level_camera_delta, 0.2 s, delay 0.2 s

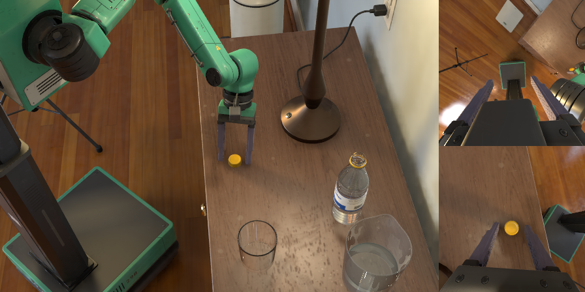R -25 1082 779, -8 91 -41, -98 0 19, 54. L -268 677 1172, 0 100 0, 76 0 -65, 80. Camera 1098, -5 80 60, 100 6 0

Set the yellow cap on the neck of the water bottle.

R500500501500500500460 L500500500500500500500
